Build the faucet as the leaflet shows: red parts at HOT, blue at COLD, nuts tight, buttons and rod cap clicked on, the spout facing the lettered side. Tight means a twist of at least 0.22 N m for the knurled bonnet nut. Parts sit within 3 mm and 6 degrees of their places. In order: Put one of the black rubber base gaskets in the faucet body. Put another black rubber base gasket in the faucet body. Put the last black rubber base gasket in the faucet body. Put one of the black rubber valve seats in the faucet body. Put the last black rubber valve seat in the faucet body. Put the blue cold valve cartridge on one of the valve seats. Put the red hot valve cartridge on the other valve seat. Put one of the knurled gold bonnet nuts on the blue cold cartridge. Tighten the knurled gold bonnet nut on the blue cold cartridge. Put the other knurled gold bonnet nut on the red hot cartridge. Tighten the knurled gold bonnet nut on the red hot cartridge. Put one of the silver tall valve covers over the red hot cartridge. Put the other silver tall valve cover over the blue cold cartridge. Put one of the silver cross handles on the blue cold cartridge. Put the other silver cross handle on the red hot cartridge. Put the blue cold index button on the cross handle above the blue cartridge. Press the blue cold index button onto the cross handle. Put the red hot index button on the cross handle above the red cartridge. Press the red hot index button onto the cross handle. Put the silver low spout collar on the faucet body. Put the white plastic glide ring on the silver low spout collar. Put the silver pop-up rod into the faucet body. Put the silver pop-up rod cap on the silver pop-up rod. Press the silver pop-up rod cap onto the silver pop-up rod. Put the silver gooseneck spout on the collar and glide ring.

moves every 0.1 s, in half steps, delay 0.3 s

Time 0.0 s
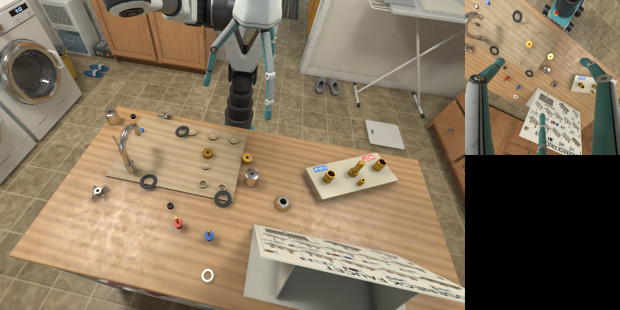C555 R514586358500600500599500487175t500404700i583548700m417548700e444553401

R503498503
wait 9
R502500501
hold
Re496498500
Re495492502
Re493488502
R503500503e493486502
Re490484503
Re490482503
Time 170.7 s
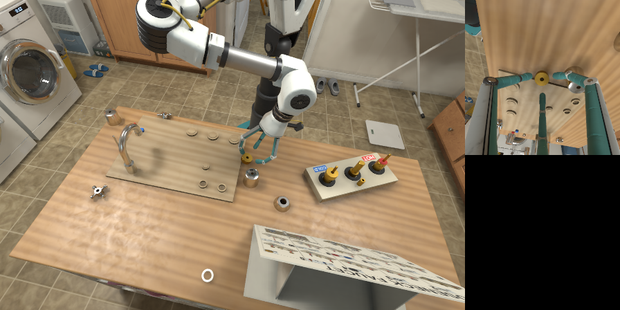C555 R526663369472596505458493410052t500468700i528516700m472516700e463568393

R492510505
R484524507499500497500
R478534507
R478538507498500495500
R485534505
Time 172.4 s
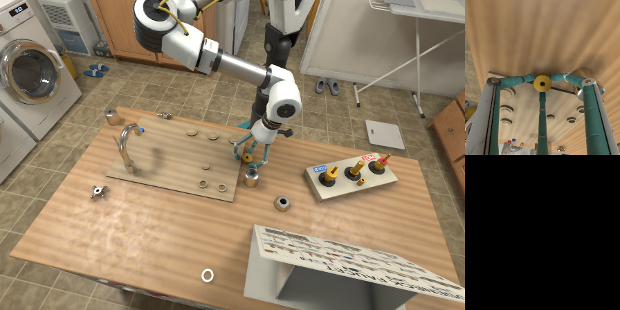C555 R522673370474597504458493410040t500474700i523514699m477513700e460570396

R501494503t500512497i488492496m512493496
R501488503t500523493i475485491m523487490
R501480503t500523493i473485490m522487490
R501468503i473484490
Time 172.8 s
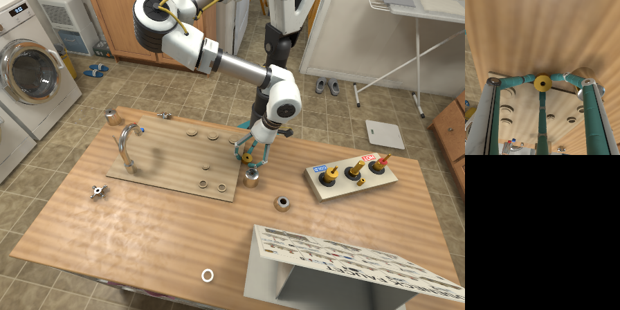C555 R522673370474596504458493410037t500474699i523514700m481511700e460570396

R501456503t500519494i473482490
R501456503m522487491
R501468503t500522493i470480488m525485489
Rt500525492i467478486m528483487
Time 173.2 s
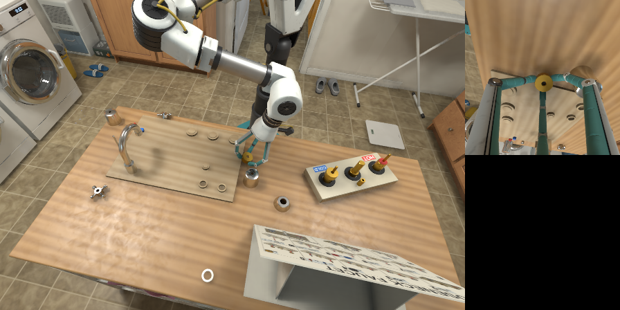C555 R522670370474597504458493410033t500479698i522515699m483510699e459569396

Rt500527491i464476484m531481485
Ri464476483
R501496503m531482485
R504494501499498502500
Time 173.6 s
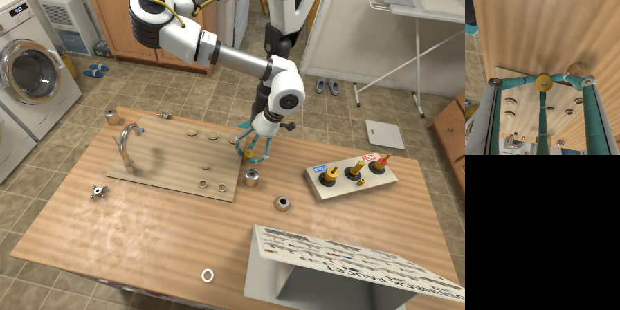C555 R522665370474597504458493410032t500479698i522514699m484510699e458568397

R517482500499480502500
R536470497497458501500i465476484
R563462492497424503500e529502475
R582458487495398502500e537502469
R594460483494380504500
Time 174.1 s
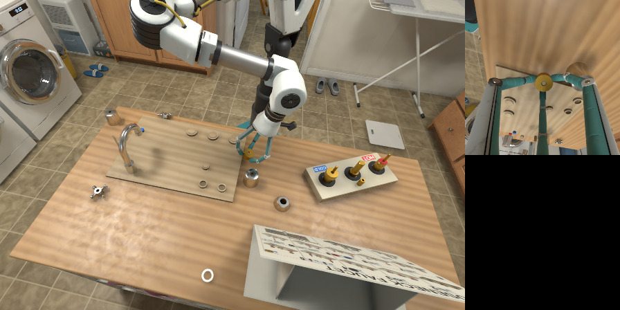C555 R523664370473596503462492408032t500479698i522514699m484510699e459568396

R599460482494374504500
R600460480492370505500
R600460480492370505500
R598460478493368508500
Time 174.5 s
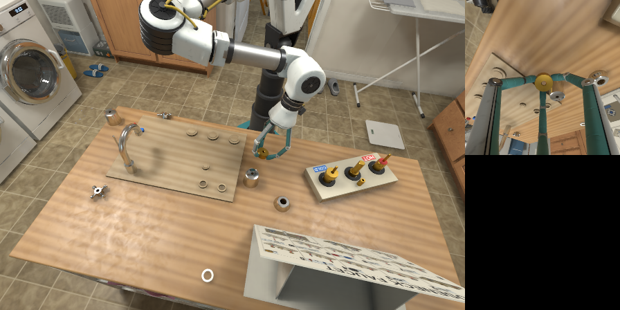C555 R535658366475596486516490402032t500479698i523514699m484510699e464568391

R598460478494368510500e511488489
R597458475493368512500e512484490
R597458475493370512500e510480491
R596462479494370515500t501527491i465476484m530483486e512480490
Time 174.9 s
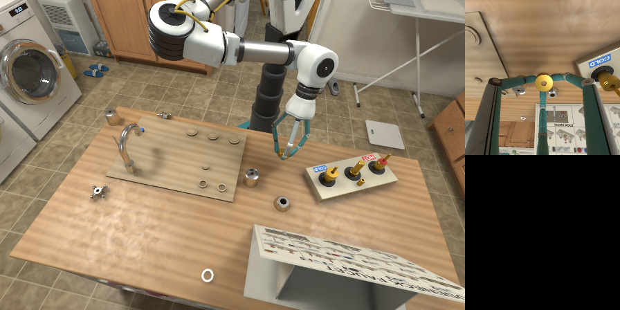C555 R552652361489594469577488438032t500479699i523514699m484510699e470570388

R596464479494370517500
R598470484494368517500
R601472489494368517500
R602476496494368517500
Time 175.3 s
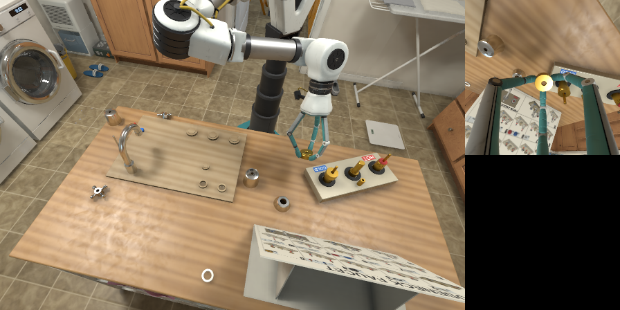C555 R569646356507593464600494505032t500479698i523514699m484511699e473567385

R603480501494370517500e553480473
R605484506493370519500e568474468
R608486509492370521500e582472465
R609488512492370521500e597476464
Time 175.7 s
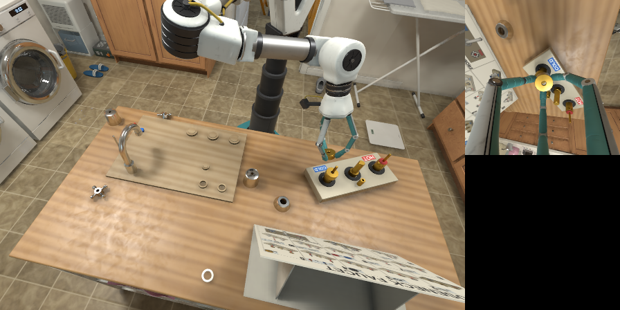C555 R586643355521594472571504570032t500479698i523513699m485511699e479565382

R608488514491370522500e612472466
R610488514493370525500t501526491i464477483m529482487
R612488515491370529500
R614488516490372531500t501526491m528483487
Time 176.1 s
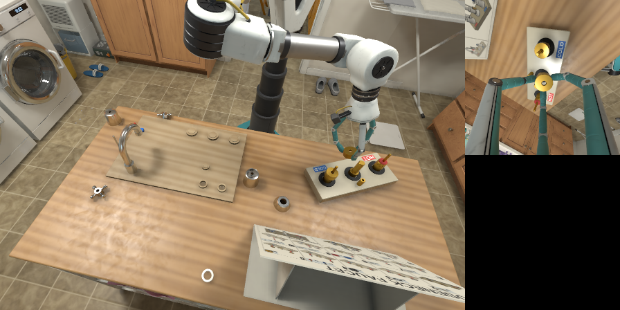C555 R603641356525596487507512599032t500479698i523513699m485511699e492560376

R613488518490372531500t501526491
R611488519490374531500t501526491
R604492519493382529500t501526491i464477483e666484519
R584502515493404523500t501526491
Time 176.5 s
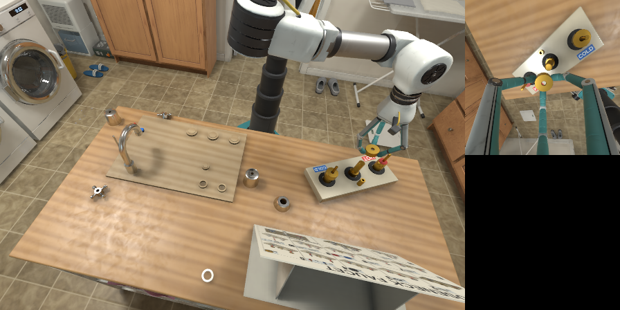C555 R620640359515599498438511578032t500479698i523514699m484510699e516556371

R560514512495432518500t501526491
R531518510496460509500t501526491
R513512505t501526491
R503504503498494499500t501526491
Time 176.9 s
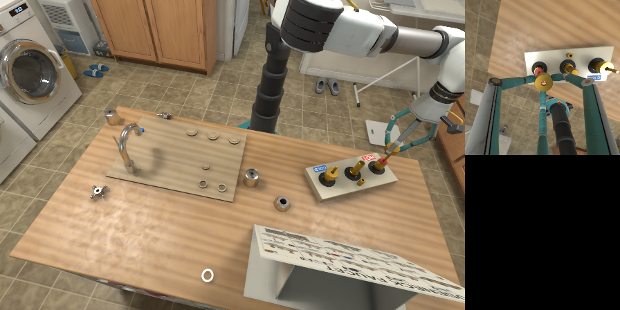C555 R635640361500600499404500527032t500479698i523514699m484510699e543554373

R499500502t501526492m527483488
Rt501526492
R501500503t502526491m527484488
Rt502527491i464476483
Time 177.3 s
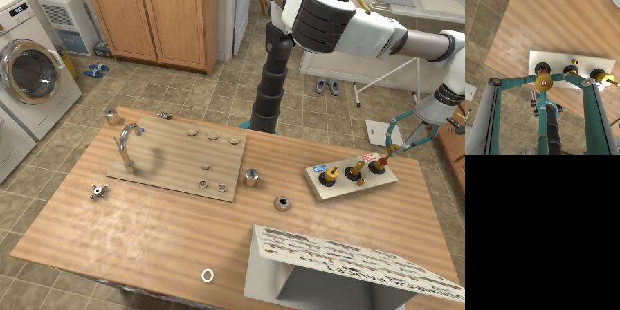C555 R638642361498600498401498515032t500479698i523514699m484510699e549555374

Rt502527491
Rt502527491
Rt502526491
Rt502526491
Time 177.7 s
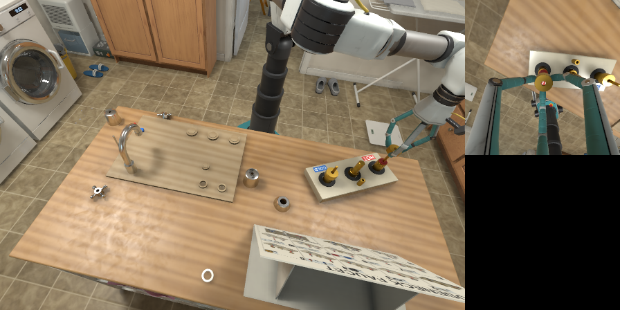C555 R638643361498600498401498515032t500478699i522514699m484510699e549555374

Rt502526491
Rt502527492m527485489
Rt502527491
R499504504t502526491
R497514503499500497500t502526491
R495524502t502526491
R495526502t502526491
R497522503498500499500t502526491
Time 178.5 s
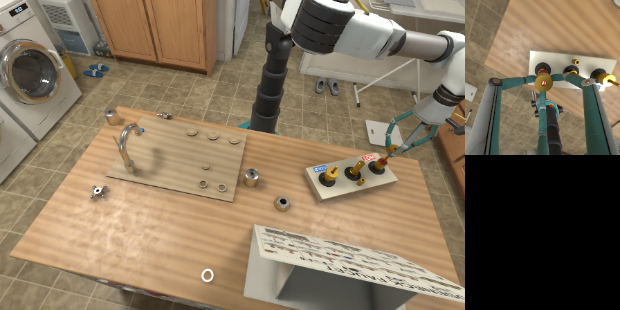C555 R638643361498600498401499515032t500478699i522514699m484510699e549555374

Rt502526491
R501504503t502527491
R501500503t502527491
Rt502526492i464475483
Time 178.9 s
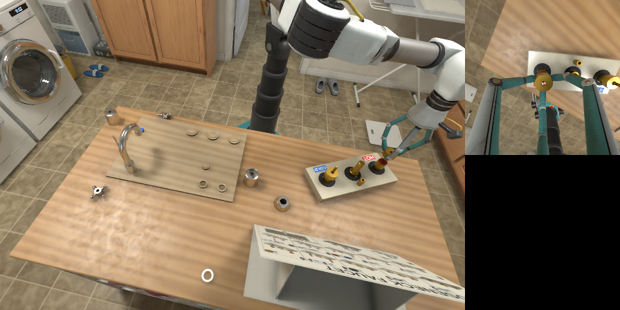C555 R637647361499600497401500515032t500478699i522514699m484510699e548558374

Rt502526492m527485489
Rt502526491
Rt502527491
Rt502527491
Rt502526491
